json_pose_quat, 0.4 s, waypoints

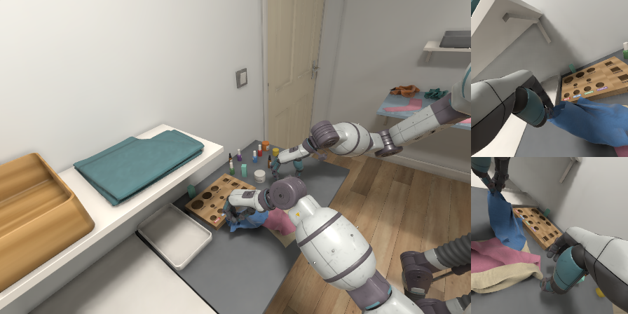R 668 -162 112, 8 0 -100, 100 -2 8, 55, tips 21 21 153, 30 96 155, 6 96 155. L 813 110 134, 28 -2 -96, -96 7 -28, 0, tips 19 -53 150, 26 -70 154, 6 -66 153. Base. Camera 624 604 755, 27 -78 -57, -96 -27 -9
{"right": {"position": [0.668, -0.162, 0.112], "rotation": [0.029, 0.712, 0.701, 0.029], "gripper": 0.055, "thumb": [0.021, 0.021, 0.153], "index": [0.030, 0.096, 0.155], "middle": [0.006, 0.096, 0.155]}, "left": {"position": [0.813, 0.110, 0.134], "rotation": [0.096, -0.673, 0.726, -0.104], "gripper": 0.000, "thumb": [0.019, -0.053, 0.150], "index": [0.026, -0.070, 0.154], "middle": [0.006, -0.066, 0.153]}, "base": [0.000, 0.000, 0.000]}

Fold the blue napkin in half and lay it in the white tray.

{"right": {"rotation": [0.029, 0.712, 0.701, 0.028], "thumb": [0.021, 0.020, 0.153]}, "left": {"position": [0.822, 0.162, 0.164], "rotation": [0.136, -0.666, 0.719, -0.148], "thumb": [0.026, -0.082, 0.136], "index": [0.029, -0.046, 0.143], "middle": [0.007, -0.057, 0.148]}}
